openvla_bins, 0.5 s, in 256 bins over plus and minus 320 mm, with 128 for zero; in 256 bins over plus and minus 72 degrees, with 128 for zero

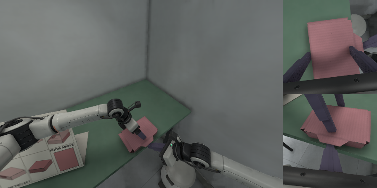R 48 289 527, -63 27 73, 64 -35 69, 0. L -24 215 567, 31 61 73, 62 45 -64, 115. Base. Head 0 40. Camera 583, 0 -77 -64

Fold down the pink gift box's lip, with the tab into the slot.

134 127 119 110 151 112 1 128 128 128 128 128 128 228 128 128 128 128 128
